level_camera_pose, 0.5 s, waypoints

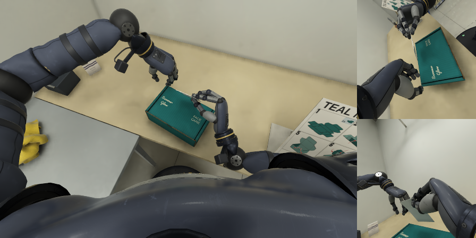R 56 406 265, -76 13 63, 40 -67 62, 0, tips 15 39 124, 21 51 126, 4 51 124, -13 47 122, -28 49 110. L -61 453 373, -10 98 16, -97 -14 22, 26, tips 15 -26 124, 21 -67 125, 4 -67 125, -12 -68 122, -27 -70 109. Base. Head -7 65. Camera 615, 0 91 42, 100 0 0
R514602316424513563540433562000t500500500i500500500m500500500r500500500l500500500 L485613343490598516403486522026t500500500i500500500m500500500r500500500l500500500 B500500500 E500500

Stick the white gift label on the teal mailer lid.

R512612314423513563540433563000t500511496i499492497m500499499r501498499 Lt500500501
